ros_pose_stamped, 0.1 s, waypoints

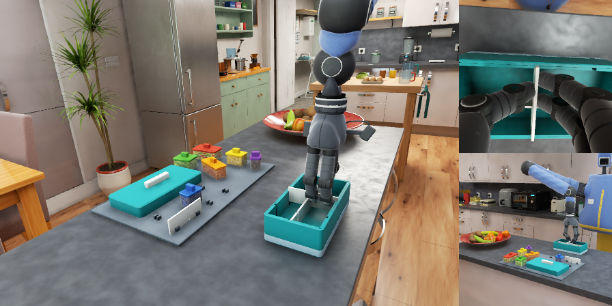R 505 47 72, 0 6 -100, -23 97 6, 0, tips 0 -10 176, 15 10 178, -15 10 178. Base. Camera 212 581 387, 69 -64 -34, -69 -72 -6
pose: {position: {x: 0.5052, y: 0.0469, z: 0.0718}, orientation: {x: -0.116, y: 0.993, z: 0.031, w: 0.002}}
gripper: {position: 0.0000}
thumb: {thumb_x: 0.0000, thumb_y: -0.0103, thumb_z: 0.1758}
index: {index_x: 0.0152, index_y: 0.0098, index_z: 0.1775}
middle: {middle_x: -0.0152, middle_y: 0.0099, middle_z: 0.1776}
base: {forward: 0.0000, left: 0.0000, turn_left: 0.000}

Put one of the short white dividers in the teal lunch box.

pose: {position: {x: 0.5058, y: 0.0475, z: 0.0614}, orientation: {x: -0.116, y: 0.993, z: 0.031, w: 0.003}}
thumb: {thumb_x: 0.0000, thumb_y: 0.0119, thumb_z: 0.1633}
index: {index_x: 0.0152, index_y: -0.0081, index_z: 0.1686}
middle: {middle_x: -0.0152, middle_y: -0.0090, middle_z: 0.1686}
base: {forward: 0.0004, left: 0.0006, turn_left: 0.000}
